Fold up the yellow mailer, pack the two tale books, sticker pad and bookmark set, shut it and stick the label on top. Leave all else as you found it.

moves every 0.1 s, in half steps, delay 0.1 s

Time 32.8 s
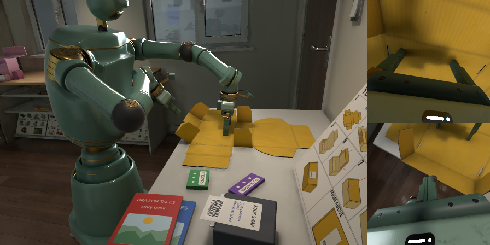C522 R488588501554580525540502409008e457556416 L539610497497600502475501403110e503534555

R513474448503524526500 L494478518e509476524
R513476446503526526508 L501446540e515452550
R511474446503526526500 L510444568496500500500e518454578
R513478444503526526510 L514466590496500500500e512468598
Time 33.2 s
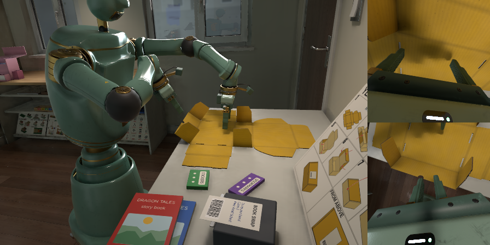C522 R491583490544588519524509403024e456549410 L539603503496600502475500403110e505528560

R519484440501524524500 L520480602496500500500e508478598
R522490433499524524517 L522484604496500498500
R528494425499522524500 L520484604
R532500419497522524517 L520482606498498498500
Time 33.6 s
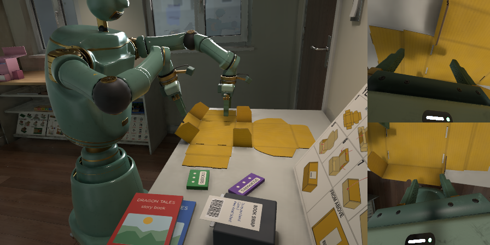C522 R495580476529595513503512401051e452540404 L544598525498600498475498403110e507523582

R536506415495522524500 L520484604496498498500
R540510413495520524517 L518486596
R542514411497518524500 L511492558500500500500
R542516413497518522513 L502496518
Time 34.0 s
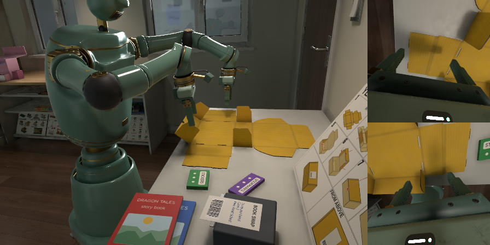C522 R504582457512599507486509401085e448537400 L548595546499600496476496403110e504522601

R546526421496514516500
R550538433496508510512 L500500500500500500500
R555554443496504504500e518536522
R555558455
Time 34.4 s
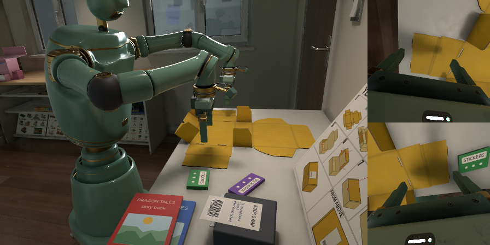C522 R516591439500600505476505403110e451540403 L549595547499600496475496403110e503522603

R533538473 L498498500
R510512492498500498500
hold
hold
